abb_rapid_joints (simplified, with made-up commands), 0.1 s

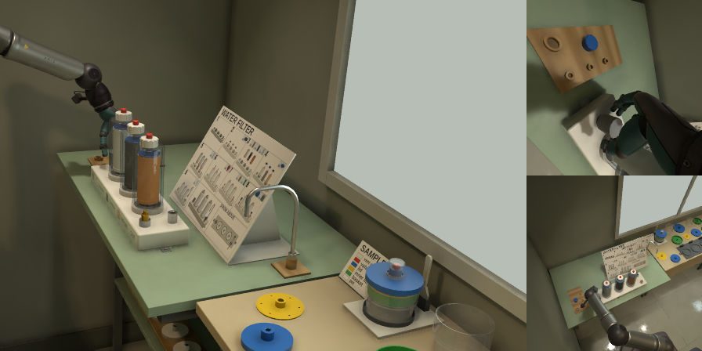R joints -58 55 -49 78 17 45 -7, 597 204 85, -18 -49 -85, 92 21 -32, 56, tips 15 11 124, 24 82 125, 6 82 125, -9 40 61, -21 40 55. Torso joints 627. Base. Camera 90 -1597 744, 46 82 -35, 89 -46 8
MoveAbsJ [-57.6,54.5,-48.5,77.5,17.2,44.9,-6.7], v10, fine, tool0;
g_MoveTo 55.6;
Set_thumb [15.1,11.4,124.0];
Set_index [23.6,82.3,125.1];
Set_middle [6.3,81.6,124.9];
Set_ring [-9.2,39.8,60.8];
Set_little [-21.4,39.8,54.8];
Set_torso [627.2];
Set_base [0.0,0.0,0.0];

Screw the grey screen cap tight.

MoveAbsJ [-46.8,41.9,-29.6,89.1,14.6,26.0,-42.5], v800, fine, tool0;
g_MoveTo 49.6;
Set_thumb [15.2,18.4,124.0];
Set_index [23.6,78.3,125.1];
Set_middle [6.3,77.6,124.9];
Set_ring [-10.2,39.8,65.8];
Set_little [-21.4,38.8,59.8];
Set_base [-0.1,0.0,0.0];
